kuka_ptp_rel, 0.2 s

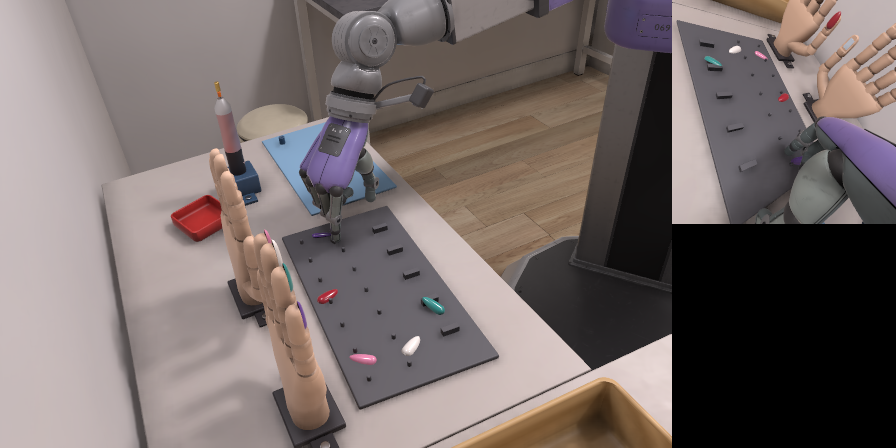R joints 36 81 100 16 -58 -36, 592 -329 825, -17 1 -99, 98 -9 -17, 44, tips 15 5 121, 15 91 121, 6 37 87, -8 31 79, -18 32 70. Torso joints 630. Base. Camera 1126 35 1312, -64 -47 -61, -52 85 -11

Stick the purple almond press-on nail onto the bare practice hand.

PTP_REL {A1 -0.21, A2 -0.11, A3 -7.2, A4 -0.07, A5 0.16, A6 0.20}
GRIP(43.5)
